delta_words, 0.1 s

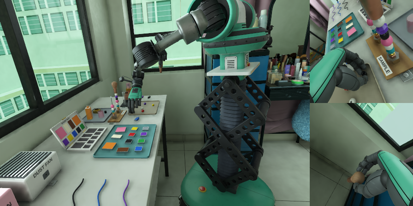R 29 206 1446, 1 100 2, 9 -2 100, 26, tips 15 25 124, 24 66 125, 6 66 125, -10 43 56, -22 42 51. L -164 394 991, -10 99 -3, 11 5 99, 10, tips 15 -36 124, 23 -65 125, 6 -57 126, -10 -41 66, -22 -39 60. Base. Camera 414, -3 34 94, 100 8 0

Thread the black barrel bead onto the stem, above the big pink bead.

R right 0 close 15t500511498i500495499m500495498r500500500l500500500 L down 2 away 1 tipaway 0 close 3t500498499i500501500m500502499r500501500l501500499 B500500500
